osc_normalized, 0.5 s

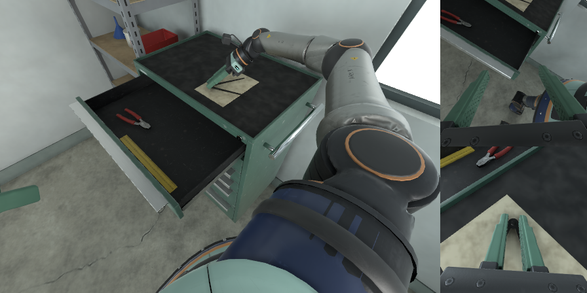R 551 -477 125, 54 50 -68, 68 -73 0, 17. L 324 53 341, 18 -74 -65, -80 -49 34, 80. Camera 92 -54 535, 43 -44 -79, -72 -69 0

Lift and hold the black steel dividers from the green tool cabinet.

[-0.078, 0.195, 0.444, 0.266, -0.018, -0.068, 1.00, 0.154, -0.407, -0.166, -0.325, 0.156, -0.192, -1.00]
